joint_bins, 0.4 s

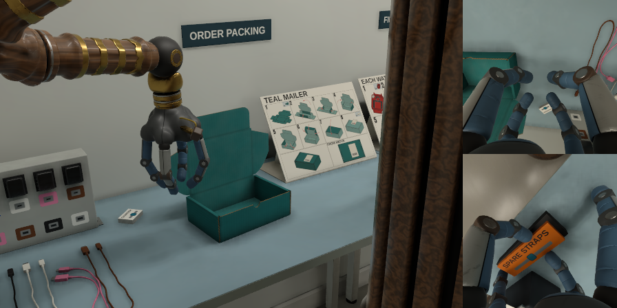R joints 97 64 -139 112 41 -62 40, 352 -428 23, 0 0 -100, 100 -1 0, 38, tips 0 -31 165, 116 0 177, 0 27 160, -116 0 177. L joints 69 67 -119 126 53 -79 27, 472 232 197, 4 -5 -100, -77 63 -6, 43, tips 0 31 179, 31 0 179, 0 -31 179, -31 0 179. Torso joints 574. Base. Camera -406 577 590, 82 -46 -34, -50 -87 -4

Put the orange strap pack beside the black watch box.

128 128 128 128 128 128 128 52 128 122 131 128 128 128 128 137 132 128 128 129 128 128 128 128 128 128 128 56 128 128 128 128 128 128 128 128 128 128 128 128 128 128 128 128
